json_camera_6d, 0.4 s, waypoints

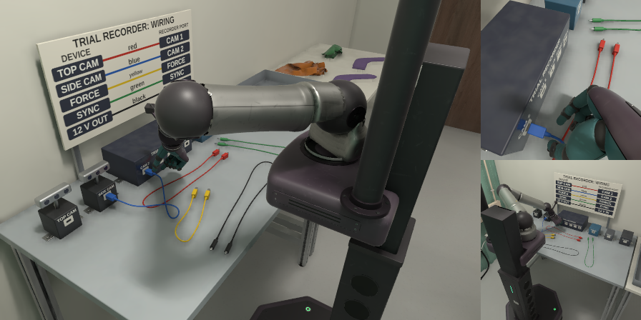R -251 23 1134, -58 69 42, 48 -13 87, 13, tips 15 27 124, 15 66 125, 7 44 74, -10 40 66, -21 39 60. Base. Camera 1502, 3 -84 -54
{"arm": {"position": [-0.251, 0.023, 1.134], "rotation": [-0.657, -0.709, 0.256, 0.476, -0.127, 0.870], "gripper": 0.013, "thumb": [0.015, 0.027, 0.124], "index": [0.015, 0.066, 0.125], "middle": [0.007, 0.044, 0.074], "ring": [-0.010, 0.040, 0.066], "little": [-0.021, 0.039, 0.060]}, "base": [0.000, 0.000, 0.000]}

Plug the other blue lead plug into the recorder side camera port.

{"arm": {"position": [-0.266, 0.045, 1.144], "rotation": [-0.657, -0.709, 0.256, 0.476, -0.127, 0.870], "gripper": 0.013, "thumb": [0.015, 0.027, 0.124], "index": [0.015, 0.067, 0.125], "middle": [0.006, 0.044, 0.074], "ring": [-0.010, 0.040, 0.065], "little": [-0.021, 0.040, 0.059]}, "base": [0.000, 0.000, 0.000]}
